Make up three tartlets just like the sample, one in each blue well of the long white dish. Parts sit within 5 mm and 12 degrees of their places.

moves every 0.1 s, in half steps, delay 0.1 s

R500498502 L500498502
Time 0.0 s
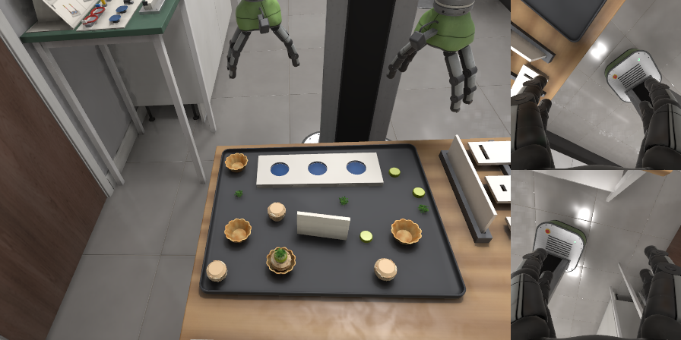C547 R499607431500600500401500483126t518426647i518574647m482574647r482426647e526572498 L581607397500600500444500583126t518574647i518426647m482426647r482574647e614572461

B502497501
B506489503
B512478507
B518468510
B523459513
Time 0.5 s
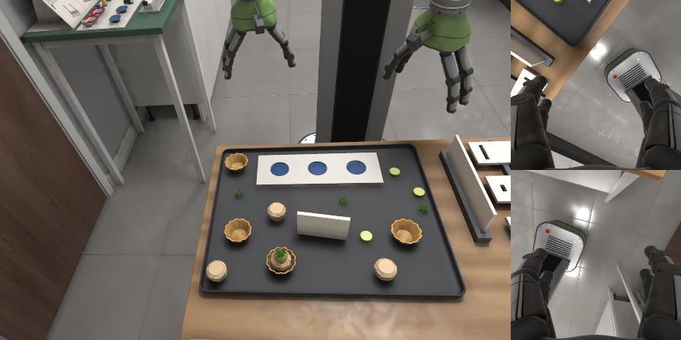C547 R493606428500600500402500481126t518426647i518574647m482574647r482426647e517572495 L575607395499600500443500582126t518574647i518426647m482426647r482574647e606572459

B527451515
R496502499 B530446517
L500500500 B532443518
B533442518
B532444518
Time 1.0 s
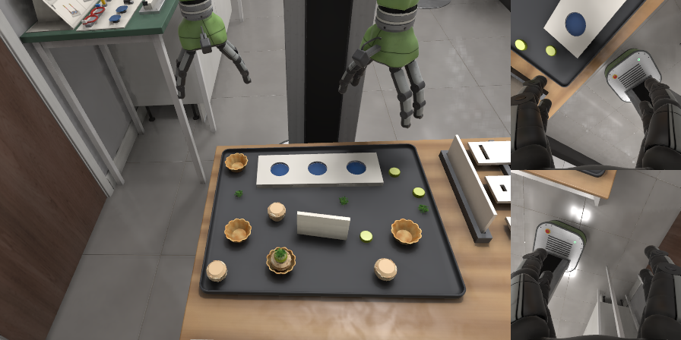C547 R466607414500600500403500475126t518426647i518574647m482574647r482426647e487572483 L550607386500600500438500578126t518574647i518426647m482426647r482574647e578572452

B530447517
B526453515
B522460512
B517469510
B511479507
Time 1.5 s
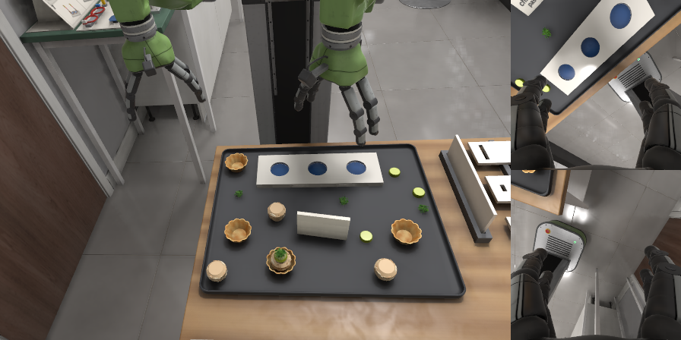C547 R444607401501600500405501470126t518426647i518574647m482574647r482426647e462572471 L529607378500600500434500575126t518574647i518426647m482426647r482574647e555572446

B505491503
hold
hold
hold
hold
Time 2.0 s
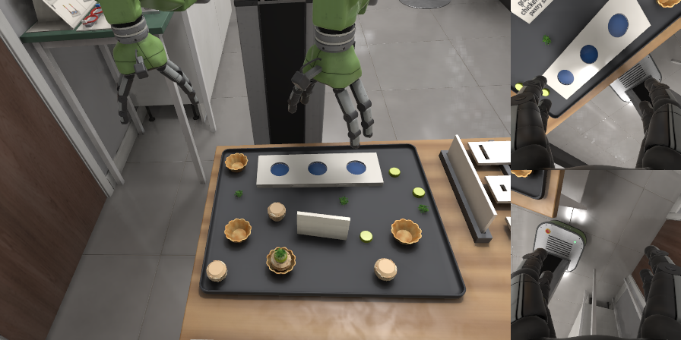C547 R444607400500600500405500470126t518426647i518574647m482574647r482426647e460572470 L529607377500600500433500575126t518574647i518426647m482426647r482574647e553572445

hold
hold
hold
hold
hold
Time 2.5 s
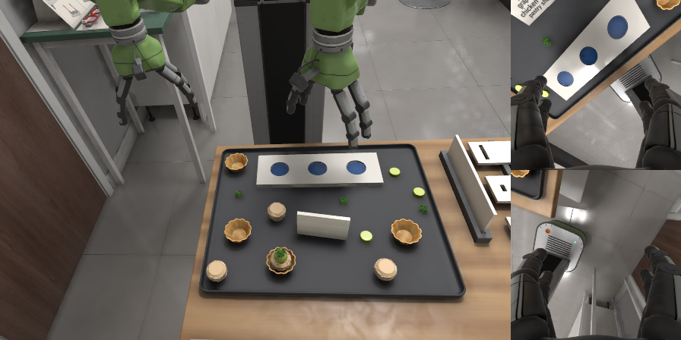C547 R443607400500600500405500470126t518426647i518574647m482574647r482426647e460572470 L528607377500600500433500575126t518574647i518426647m482426647r482574647e553572445

hold
hold
hold
hold
hold
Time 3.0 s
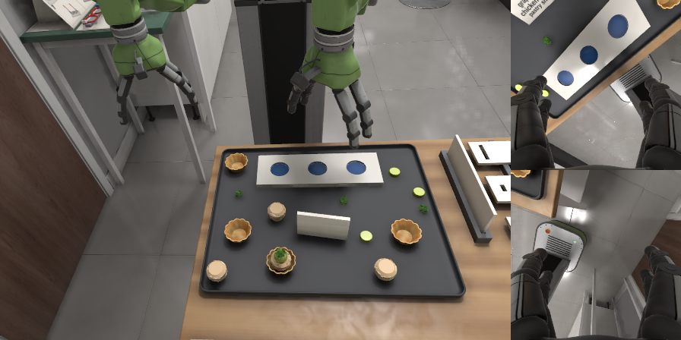C547 R443607400500600500405500470126t518426647i518574647m482574647r482426647e460572470 L528607377500600500433500575126t518574647i518426647m482426647r482574647e553572445

hold
hold
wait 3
R502500502 L500500500496522501500t500495500i500505500m500505500r500495500
R504500501 L498500498494546503500t500490500i500510500m500510500r500490500
R504498501 L494500497490574503500t500488500i500512500m500512500r500488500
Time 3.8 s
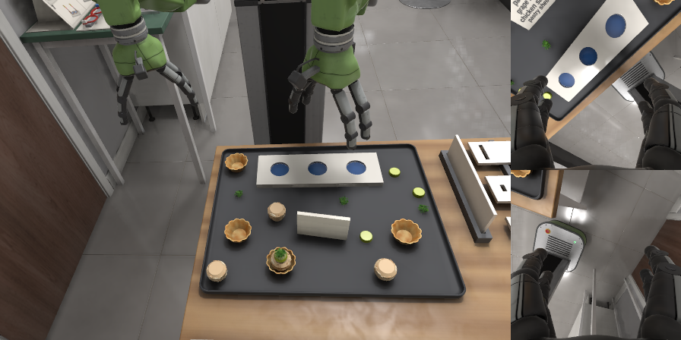C547 R444607400500600500405500470126t518426647i518574647m482574647r482426647e460572470 L528607377499600498446501584121t518569647i518431647m482431647r482569647e553573445

R504498499 L491502493486594504500t500490500i500511500m500511500r500489500
R504498499 L489504489482604500500t500493500i500511500m500511500r500489500
R504500501 L486504486480604499500t500495500i500511500m500511500r500489500e504506512
R504500501 L482504482479604497500t500495500i500511500m500511500r500489500e503502510
R504500501 L479502481479604493500t500494500i500511499m500511499r500489499e501502506
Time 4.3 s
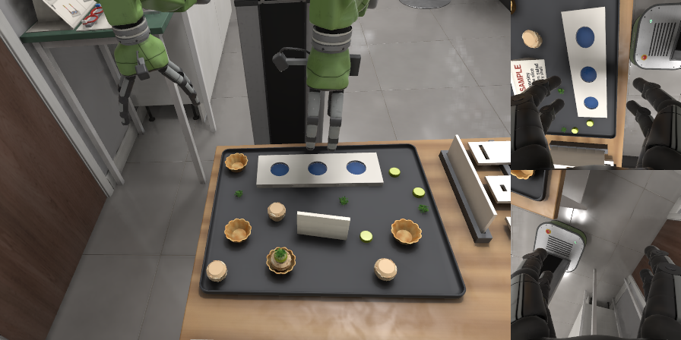C547 R444607400500600500405500470126t518426647i518574647m482574647r482426647e460572470 L525608373493599488525514596094t518557647i518447647m482447647r482553647e554575448

R504498499 L477506479477604491500t500493500i500511495m500511495r500489495e501504504
R504498499 L475506475474604489500t500492500i500512490m500512490r500488490e500504502
R504498499 L474506473472602486500t500491498i500506493m500506493r500494493e498504500
R504500501 L472504471472600484500t500491495i500504493m500504493r500496493e498504500
R504500501 L470502470469600482500t500491491i500503494m500503494r500497494e496500497
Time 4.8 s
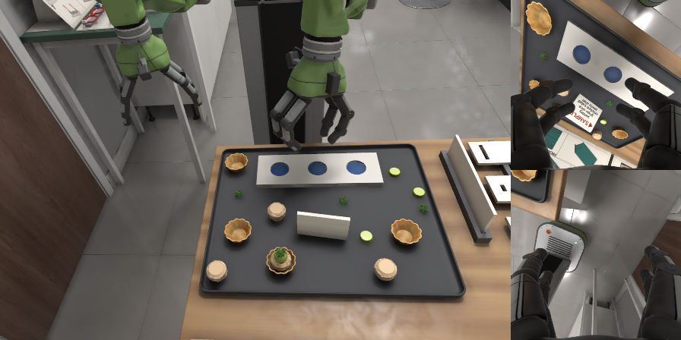C547 R445607399500600500405500470126t518426647i518574647m482574647r482426647e460572469 L518610366486596476593521531066t518545646i518463638m482463638r482537638e553575448

R504500501 L468504468469600480500t500495494
R504498499 L468504468467598476500t500495494
R504498499 L467504466464598474500t500496495
R504498501 L467504466464596472500t500497499i500503500m500503500r500497500
R504500501 L467504464462594469500t500496501i500508498m500508498r500492498
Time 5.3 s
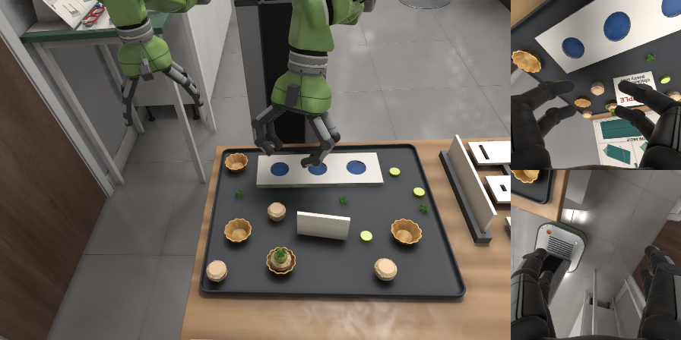C547 R446607399500600500405500470126t518426647i518574647m482574647r482426647e460573469 L508611355478591464576493435052t518534635i518466633m482466633r482534633e551576446

L465506464459594467500t500500498i500499500m500499500r500501500
L465506466459592465500i500497501m500497501
L465506466461592461500t500501497e491498489
L467506466460590459500r500502501e490494483
Re500502498 L467508466464588456500e485490478
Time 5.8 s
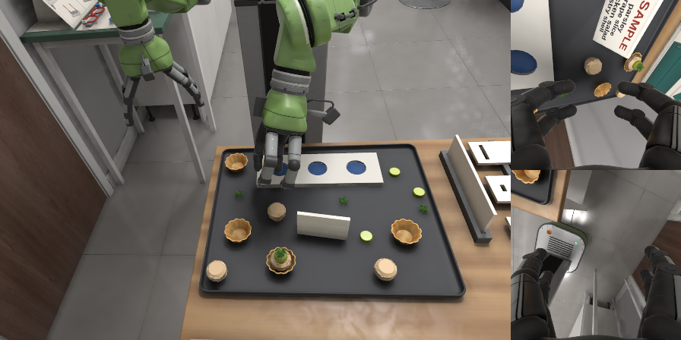C547 R447607399500600500405500470126t518426647i518574647m482574647r482426647e460573469 L498613345472584454495451413052t518534633i518466634m482466634r482534633e549576442

L469508466468588454500
L470506468469588452500
R502498502 L470508470469588450500
L472508471469588450500
L474510473469588452500
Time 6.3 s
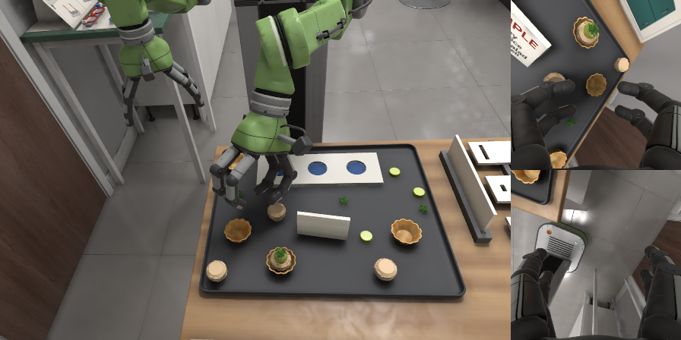C547 R447607399500600500405500470126t518426647i518574647m482574647r482426647e460573469 L490616336472584453418454466051t518534633i518466634m482466634r482534634e543573433

L477510475469588452500
L479510479469586452500
L481508480472578457500
L484508484477566465500
L488508487485544476500
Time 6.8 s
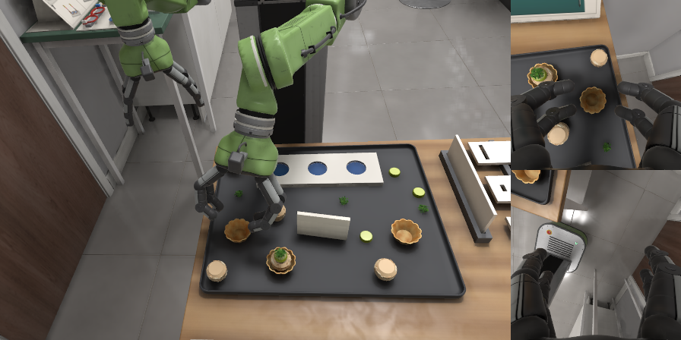C547 R447607399500600500405500470126t518426647i518574647m482574647r482426647e460573469 L484619330472584453409492541051t518534633i518466634m482466634r482534634e539570427

L491506489490526485500
L493504493495512493500
hold
L500500500
hold
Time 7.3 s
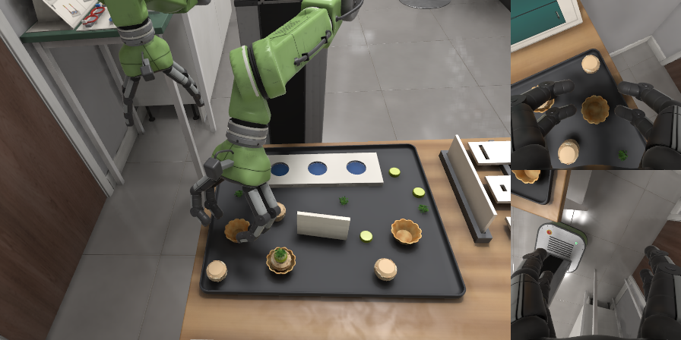C547 R447607399500600500405500470126t518426647i518574647m482574647r482426647e460573469 L482620328472584453414500552051t518534633i518466634m482466634r482534634e537569425

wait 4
L503496504
R503498504
hold
hold
hold
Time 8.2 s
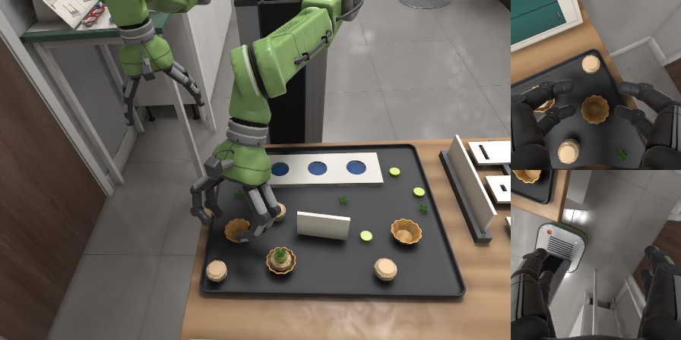C547 R447607399500600500405500470126t518426647i518574647m482574647r482426647e460573470 L482620328472584453414500552051t518534633i518466634m482466634r482534634e537569425

L502508502
L502518502
L500528500
L500532500
L500526502
L503518504
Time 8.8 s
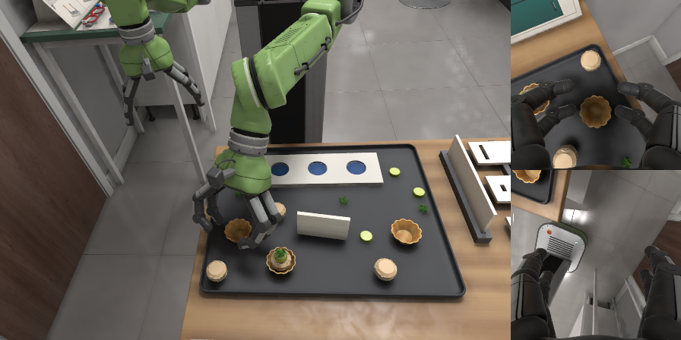C547 R447607399500600500405500470126t518426647i518574647m482574647r482426647e460573470 L482626328472584453414500552051t518534633i518466634m482466634r482534634e537571425

hold
hold
hold
Lt500495497i500505497m500505497r500495497
hold
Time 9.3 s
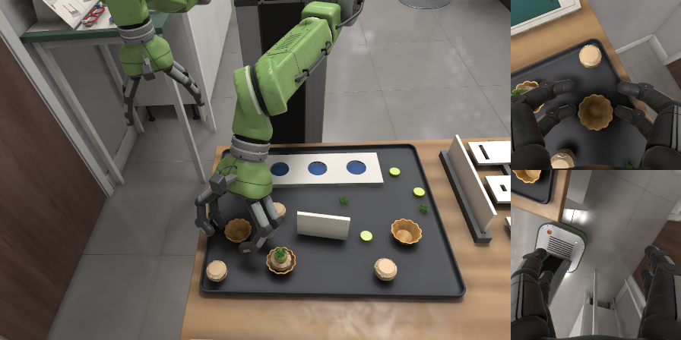C547 R447607399500600500405500470126t518426647i518574647m482574647r482426647e460573470 L482628328472584453414500552051t518533633i518466634m482466634r482534633e537572425

hold
Li500503499m500503499r500497499
Li500503500m500501500r500499500
Lt500497500i500501500
L500492502t500498500i500501500m500503500r500497500
L500482502r500496500
L508472513m500504499
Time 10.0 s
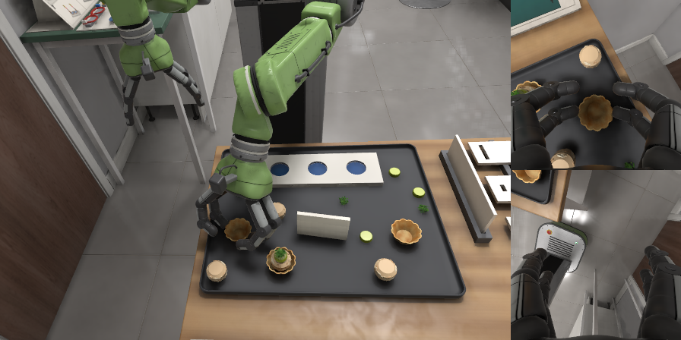C547 R447607399500600500405500470126t518426647i518574647m482574647r482426647e460573470 L482627328472584453414500552038t518527630i518472631m482471631r482529631e537571425

L521466536500498500500m500504499r500496499
L534468560502496500500m500505499r500496499
L545476579502496500500
L550486590502496500500r500495498
L553494594502494498500m500505498
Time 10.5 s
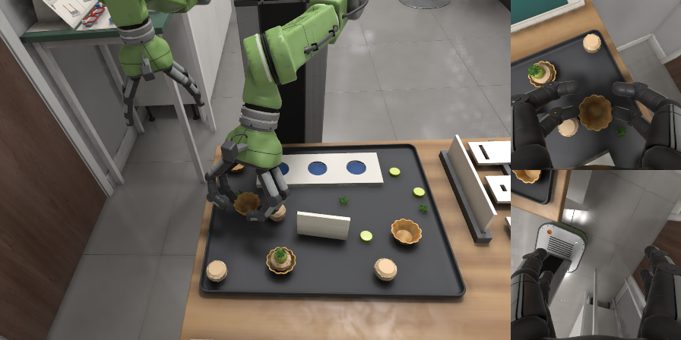C547 R447607399501600500405500470126t518426647i518574647m482574647r482426647e460573470 L489620341473584452413500549038t518527630i518473631m482472631r482529631e546574441

L550502588
R500498500 L545508581504496497500r500495499
L537514564504496499500m500505498
L526516545m500506498
L514512526r500494498
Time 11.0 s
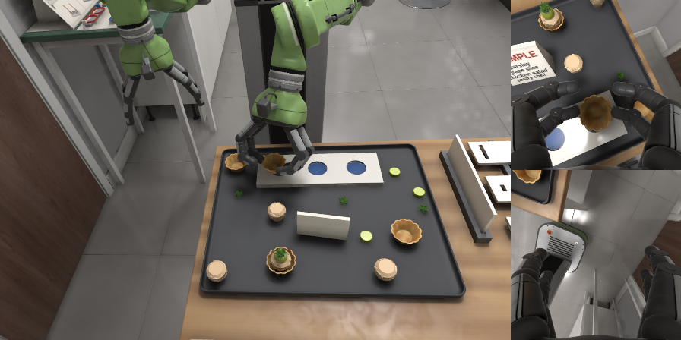C547 R447607399500600500405500470126t518426647i518574647m482574647r482426647e460573469 L501621362475585453411500546038t518527630i518473631m482472631r482528631e556577458

L506506511
hold
Lr500493498
Lm500506498
L500506502
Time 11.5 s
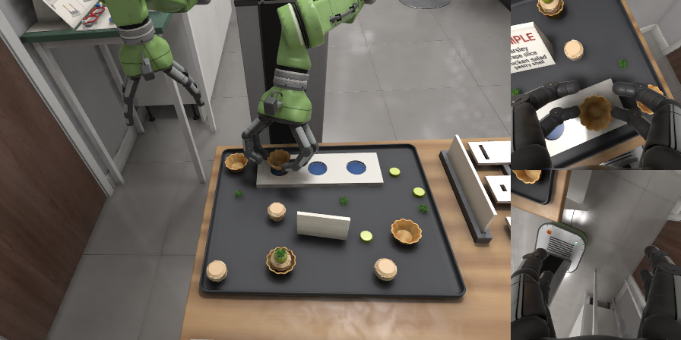C547 R447607399500600500405500470126t518426647i518574647m482574647r482426647e460573469 L502622363475585453411500546038t518527630i518473631m482472631r482528631e556577459

L500516502
L500520502m500507498
L500516502r500493498
L500510502
hold
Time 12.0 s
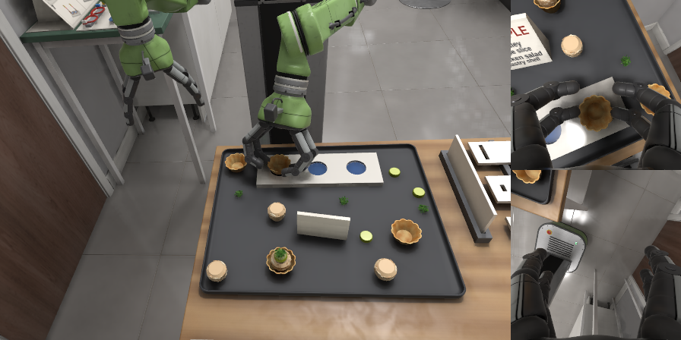C547 R447607399500600500405500470126t518426647i518574647m482574647r482426647e460573469 L502626363476585453411500546038t518527630i518473631m482472631r482528631e556578459

hold
hold
Lt500506501i500494501m500501500r500499500
Lt500507503i500493503m500499502r500501502
Lm500498502r500502502
Lm500498502r500502502
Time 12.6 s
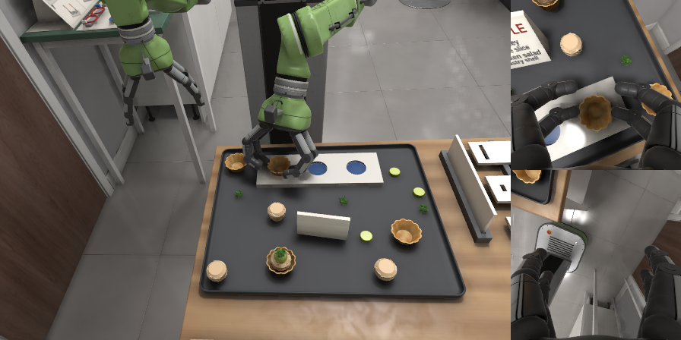C547 R447607399500600500405500470126t518426647i518574647m482574647r482426647e460573469 L502627363475585453411500546049t518532632i518467633m482471632r482529632e556578459

Lm500497501r500503501
Lm500497501r500504501
Lm500497500
Lr500502500
hold
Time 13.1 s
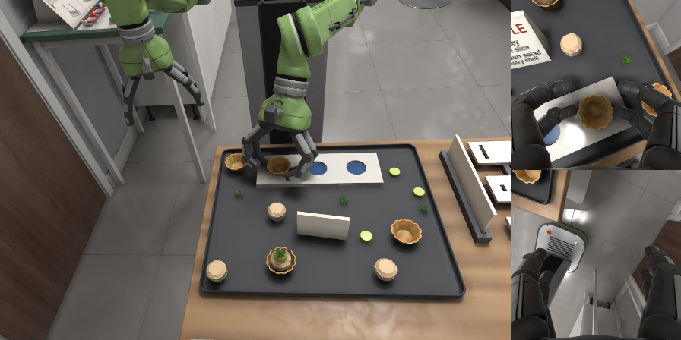C547 R447607399500600500405500470126t518426647i518574647m482574647r482426647e460573469 L502627364475585453411500546051t518534633i518466634m482467633r482534633e557578459

hold
L500486502
L498474502
L489470506500508500500
L475478511500518498500
L463484513500526498500
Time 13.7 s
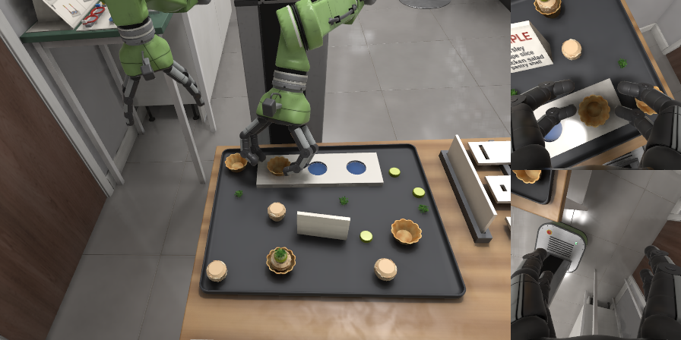C547 R447607399500600500405500470126t518426647i518574647m482574647r482426647e460573469 L500622364474585454413500549052t518534633i518466634m482466633r482534633e556577459

L457488514502530500500e488506483
L457492514502530500500e487508481
L456494516502532500500
L456496518502532500500
L458498518502532500500
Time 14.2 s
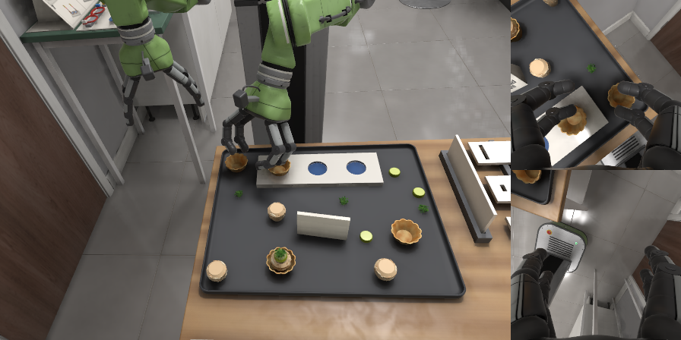C547 R447607399500600500405500470126t518426647i518574647m482574647r482426647e460573469 L490620367465586463428500569052t518534633i518466634m482466633r482534633e553577455

L460502515502530498500
L463504513502526498500
L473506512500518500500
L485506508500512502500
L493504505
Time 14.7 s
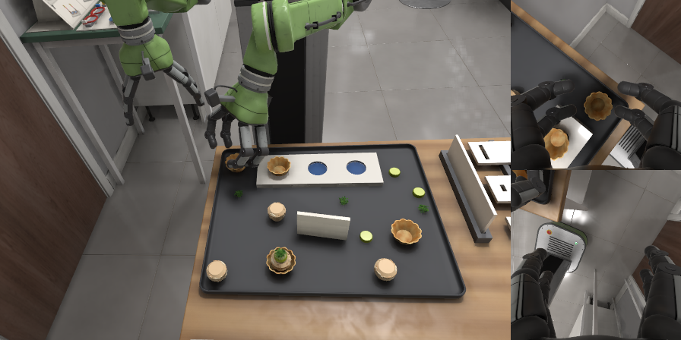C547 R447607399500600500405500470126t518426647i518574647m482574647r482426647e460573469 L479621371458587473447500585052t518534633i518466634m482466633r482534633e550577451

L498500502500502500500
hold
L502498502
L502502502
L502516502
L500530502
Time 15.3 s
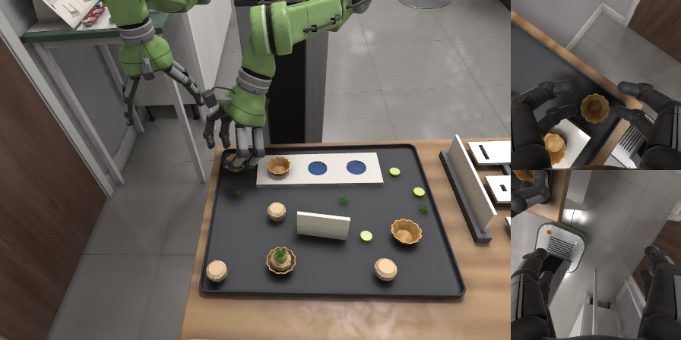C547 R447607399500600500405500470126t518426647i518574647m482574647r482426647e460573469 L479622372457587474449500586052t518534633i518466634m482466633r482534633e550578450

L500530500
L500520500
L502510502
hold
hold
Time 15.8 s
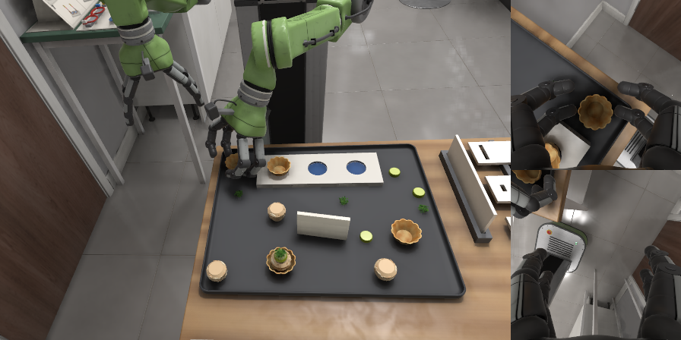C547 R447607399500600500405500470126t518426647i518574647m482574647r482426647e460573469 L478628372457587474449500586052t518534633i518466634m482466633r482534633e550583450

Lt500497497i500503497m500503497r500498497
Lt500495497i500505497m500505497r500495497
hold
Li500504499m500504499r500496499
Li500503500m500503500r500497500
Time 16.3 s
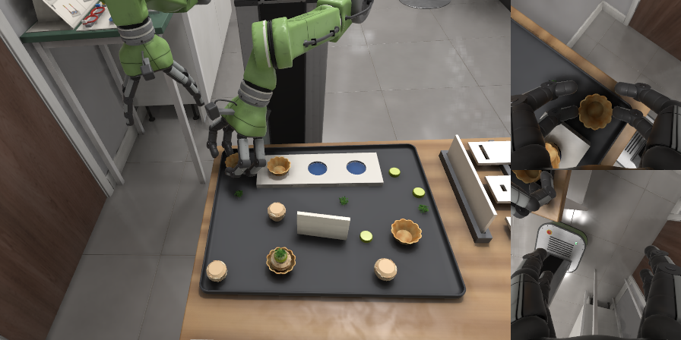C547 R447607399500600500405500470126t518426647i518574647m482574647r482426647e460573469 L479628372457587474449500586043t518529630i518470631m482470631r482530631e550583450

Lt500498500m500500501r500499500
L500496502m500503500r500497500
L500488502
L504476501m500504499r500496500
L522462497500492500500m500504499r500496499
L541452493500482500500
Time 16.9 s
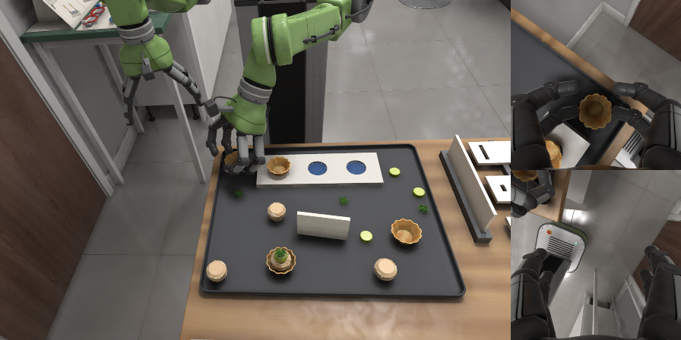C547 R447607399500600500405500470126t518426647i518574647m482574647r482426647e460573469 L479625372457587474448500585038t518527630i518473631m482471631r482529631e550582451

L563456488500472500500m500504499r500496499
L579468486502466498500m500505499
L586480483502464498500r500495499
L586488483502462498500m500505498
L586498483502462498500m500505498r500495498
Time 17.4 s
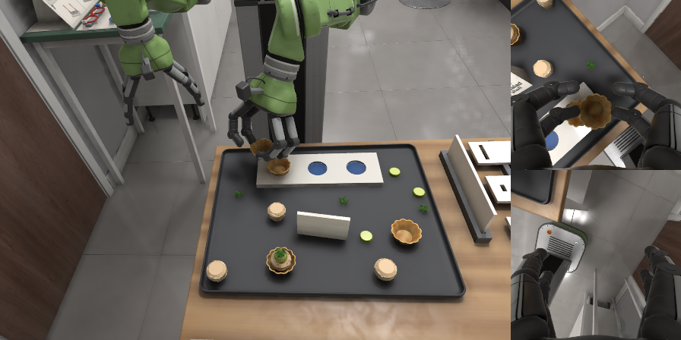C547 R447607399500600500405500470126t518426647i518574647m482574647r482426647e460573469 L496616368465587465429500571038t518527630i518473631m482472631r482529631e554581455

L587506485502462498500r500495498
L581518487500466498500m500505498
L571524489500470498500m500506498r500494498
L549528492500478498500
L530526496500486498500
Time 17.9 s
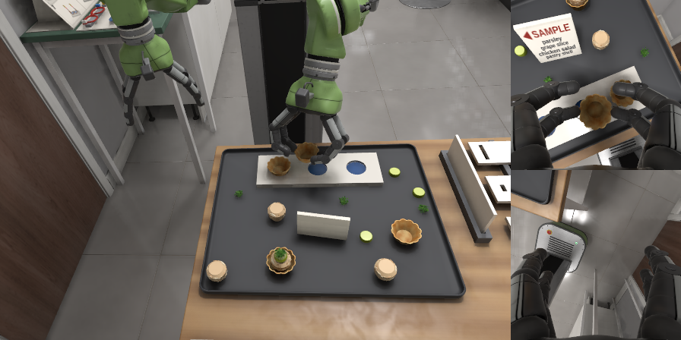C547 R447607399500600500405500470126t518426647i518574647m482574647r482426647e460573469 L517619363478588457411499545038t518527630i518473631m482472631r482528631e558582460

L514516500
Le497522494
L500500502500500500500r500493498e497520494
Lm500507498e497514494
L500498502
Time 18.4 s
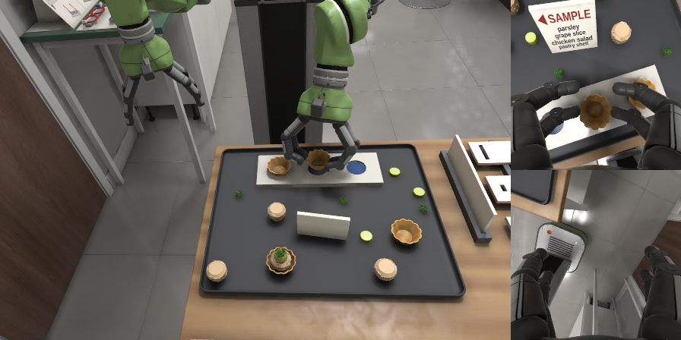C547 R447607399500600500405500470126t518426647i518574647m482574647r482426647e460573469 L521623362481588456408500539038t518527630i518473631m482472631r482528631e558586460

hold
Lr500493497
hold
L500506502
L501516504r500493498
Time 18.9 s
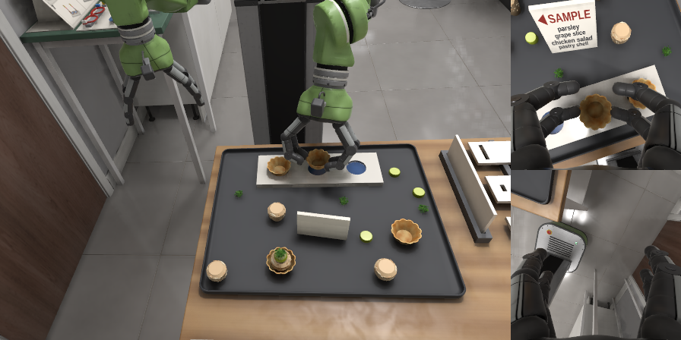C547 R447607399500600500405500470126t518426647i518574647m482574647r482426647e460573469 L521623362481588456408500539038t518527630i518473631m482472631r482528630e558586460

L501520504
L501514504m500508498
L500508502
Lr500492498
Lm500508497
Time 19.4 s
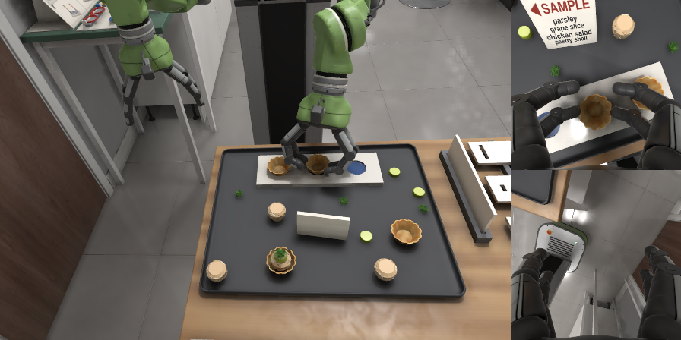C547 R447607399500600500405500470126t518426647i518574647m482574647r482426647e460573469 L521627362481588456408500539038t518527630i518473631m482472631r482528630e559587461

hold
hold
Lt500506501i500494501m500502499r500498499
Lt500507503i500493503m500500502r500500502
Li500494502m500498502r500501502
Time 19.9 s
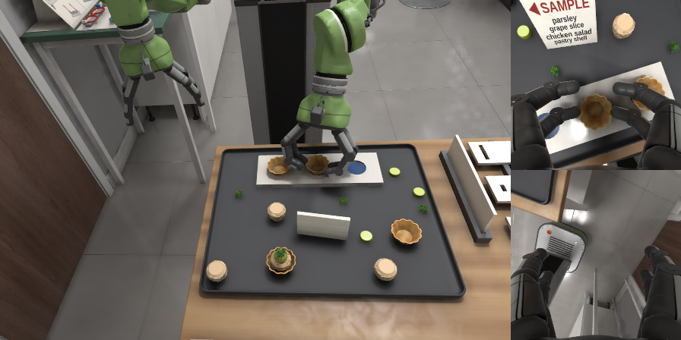C547 R447607399500600500405500470126t518426647i518574647m482574647r482426647e460573469 L521627362481588456408500539043t518530631i518470631m482472631r482528631e559587461

Lm500498502r500502502
Lm500498501r500502501
Lm500497501r500503501
Lm500496500r500504500
Lm500497500r500503500
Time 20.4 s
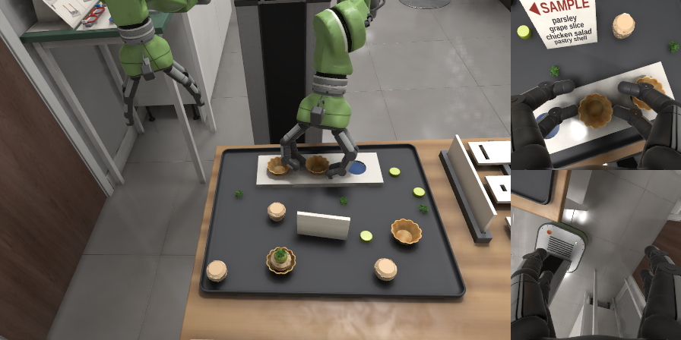C547 R447607399500600500405500470126t518426647i518574647m482574647r482426647e460573469 L521627362481588456408500539052t518534633i518466633m482469633r482531633e559587461

hold
hold
L500486502
L504472499
L518468482498496500500
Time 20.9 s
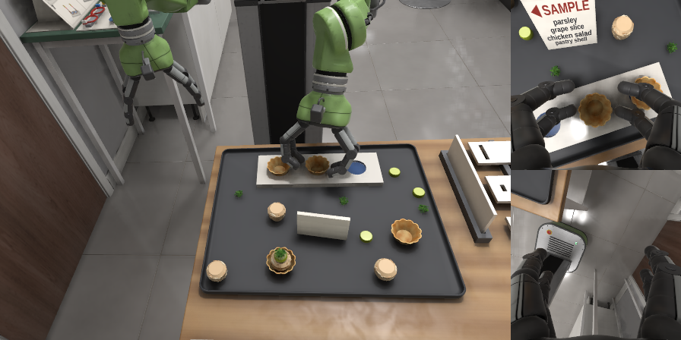C547 R447607399500600500405500470126t518426647i518574647m482574647r482426647e460573469 L521624362481588456408500539052t518534633i518466633m482466633r482534633e558586461

L533470461498494500500
L549476439498492500500
L559480428498488500500
L567488423496486501500
L567492423496488501500
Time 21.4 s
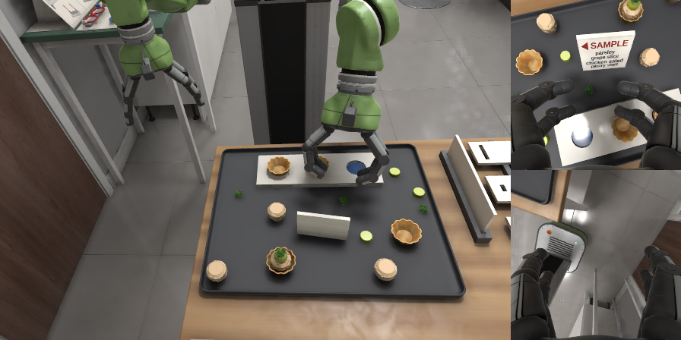C547 R447607399500600500405500470126t518426647i518574647m482574647r482426647e460573469 L534619346484587453405500531052t518534633i518466633m482466633r482534633e557584449

L564496421496488501500
L565500423496488501500
L559506430496488501500
L553508439496490501500
L536512455496492499500
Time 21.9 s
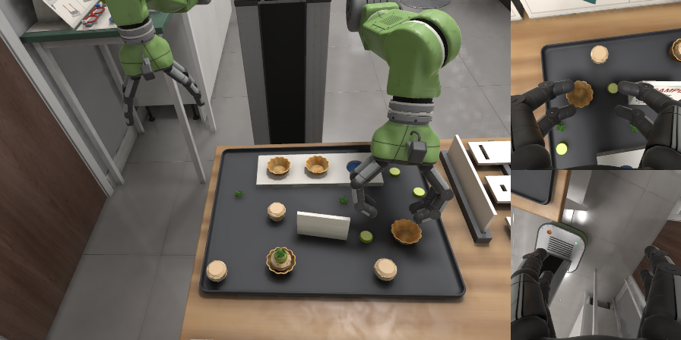C547 R447607399500600500405500470126t518426647i518574647m482574647r482426647e460573469 L550620326488586450402499522052t518534633i518466633m482466633r482534633e559582433

L523512473496494499500
L511508491
L504500499
hold
hold
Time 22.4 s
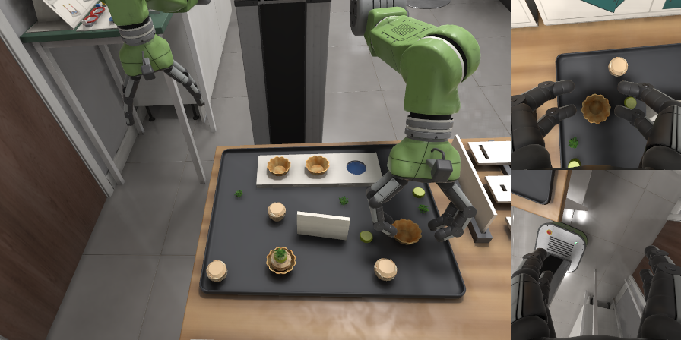C547 R447607399500600500405500470126t518426647i518574647m482574647r482426647e460573470 L553621322490585448402500519052t518534633i518466633m482466633r482534633e560582431

hold
hold
L498500502
hold
L498498502
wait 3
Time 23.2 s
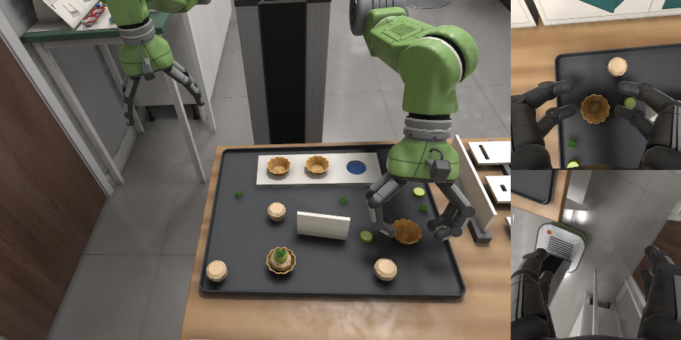C547 R447607399500600500405500470126t518426647i518574647m482574647r482426647e460573470 L553622322490585448402500519052t518534633i518466633m482466633r482534633e560582431

L500516500
L498532500
L498532500
L500520502
L500510502
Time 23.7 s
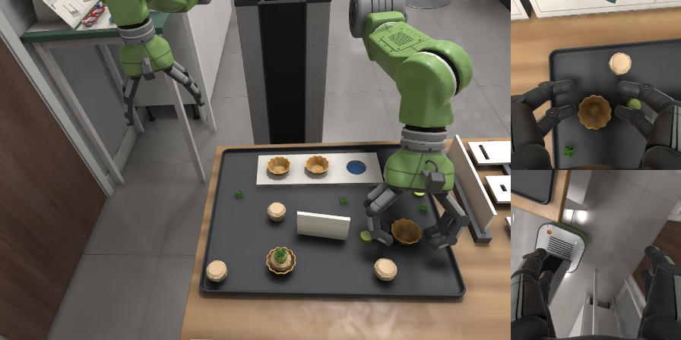C547 R447607399500600500405500470126t518426647i518574647m482574647r482426647e460573469 L553627322490585448402500519052t518534633i518466633m482466633r482534633e560584431

hold
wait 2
Lt500494497i500505497m500505497r500495497
hold
Lt500496498i500505498
Li500504500m500503500r500497500
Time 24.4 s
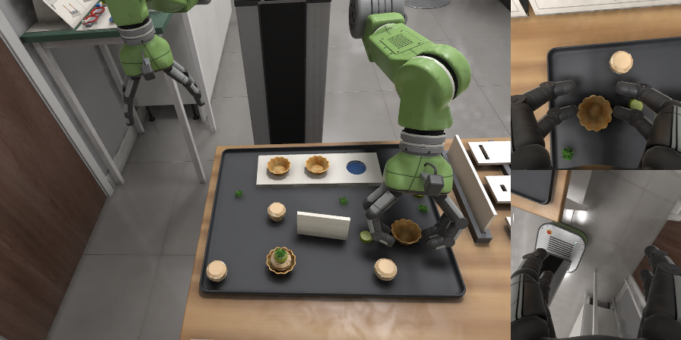C547 R447607399500600500405500470126t518426647i518574647m482574647r482426647e460573469 L553628322490585448402500519042t518529631i518470631m482470631r482530631e560584431

Lt500496500i500501500m500501500r500499500
Lt500498500i500502500m500503500r500497500
L500492502t500499500i500501500m500504500
L500482502r500496500
L496472515500502500500r500496499
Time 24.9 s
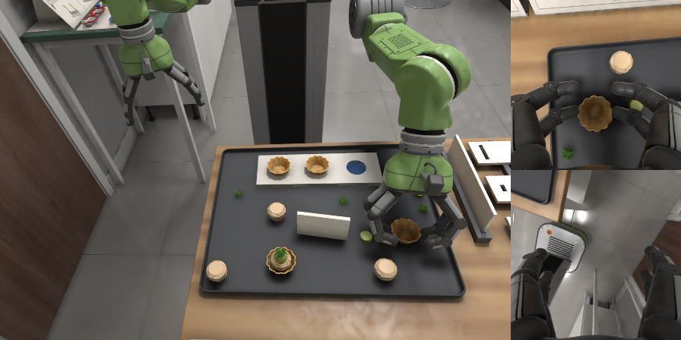C547 R447607399500600500405500470126t518426647i518574647m482574647r482426647e460573469 L553627322490585448402500519037t518526631i518473631m482471631r482529631e560583431

L487466538500506500500m500504499
L478468565502510500500r500495499
L473476586502512500500r500495499
L469484599502516500500m500505498
L465492601502516500500r500495498
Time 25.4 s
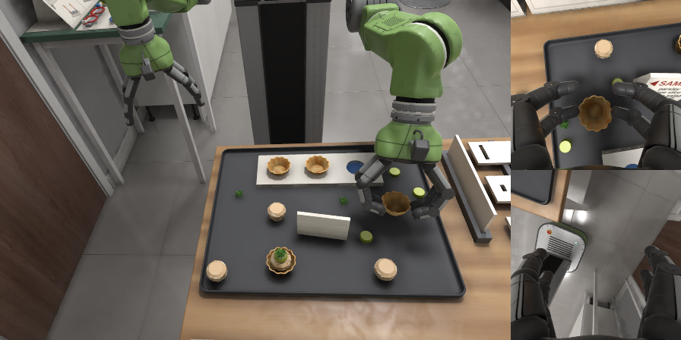C547 R447607399500600500405500470126t518426647i518574647m482574647r482426647e460573470 L548620337486585449404500526037t518527631i518473631m482471631r482528631e559585446

L466500597504516499500m500506498
L469508589504514499500
L475514572502512500500m500506498
L484516548502508502500r500495498
L491514527
